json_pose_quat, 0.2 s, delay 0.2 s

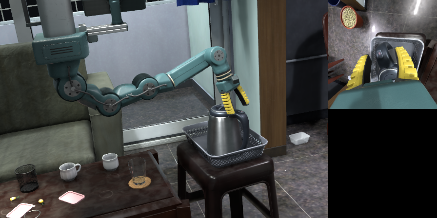R 632 0 777, 30 -18 -94, -88 -43 -20, 63. Base. Camera 89 -1492 1396, 15 92 -35, 97 -20 -10
{"arm": {"position": [0.632, 0.000, 0.777], "rotation": [0.005, -0.826, 0.536, -0.176], "gripper": 0.063}, "base": [0.000, 0.000, 0.000]}

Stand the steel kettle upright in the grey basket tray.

{"arm": {"position": [0.621, -0.013, 0.778], "rotation": [0.123, -0.780, 0.601, -0.123], "gripper": 0.060}}
